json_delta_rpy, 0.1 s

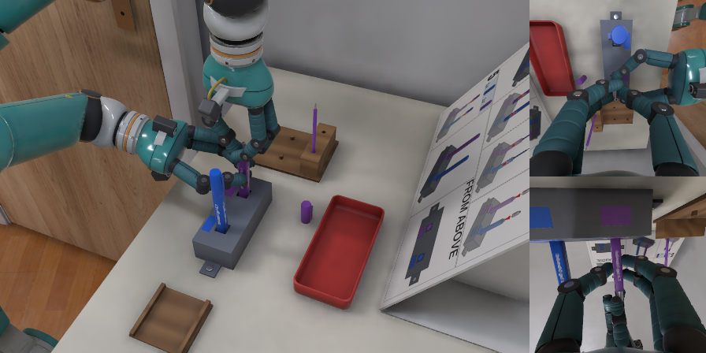R 495 313 81, 96 12 -25, -12 99 0, 8, tips 0 -13 145, 12 12 146, -12 12 146. L 501 308 134, -3 -3 -100, -100 7 3, 0, tips 0 8 145, 12 -1 144, -12 -12 147. Camera 756 -166 638, -29 63 -72, 92 39 -3

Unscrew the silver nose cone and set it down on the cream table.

{"right": {"grip": 0.00}, "left": {"position": {"x": 0.5, "y": 0.1, "z": -0.1}, "rotation": {"roll": 0.6, "pitch": 0.3, "yaw": 4.9}, "index": {"index_x": 0.0, "index_y": -1.0, "index_z": 0.0}}}
